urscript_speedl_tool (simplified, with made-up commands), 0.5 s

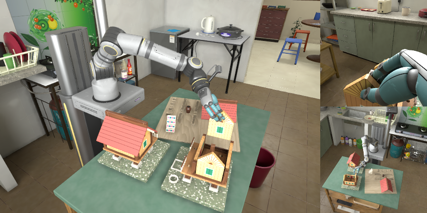R 210 394 578, 64 70 -30, -39 -4 -92, 5, tips 13 31 105, 18 49 106, 3 49 107. Base. Camera 641, 0 52 85, 100 1 0

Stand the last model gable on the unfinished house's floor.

speedl(in_tool([-0.057, -0.005, 0.058, 0.00, 0.00, 0.00]), a=5)
rq_move(255)
set_thumb([0.000, 0.000, 0.000])
set_index([0.000, 0.000, 0.000])
set_middle([0.000, 0.000, 0.000])
set_base([0.000, 0.000, 0.000])
